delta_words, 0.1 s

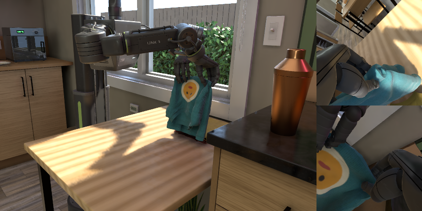R 177 181 887, 13 99 -7, 79 -6 61, 1, tips 15 39 101, 15 53 105, 4 51 105, -11 46 102, -24 46 92. L 95 182 976, 10 99 -9, 59 2 80, 5, tips 14 -32 104, 17 -50 107, 5 -49 105, -11 -45 103, -23 -43 92. Base. Camera 421, 1 28 96, 100 -2 0

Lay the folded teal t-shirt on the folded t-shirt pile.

R right 1 down 5 away 1 tipaway 0 close 1t503525485i502477490m500489495r500500500l500500500 L right 1 down 6 tipaway 0 close 5t505464478i499526488m500512494r501505498l500500500
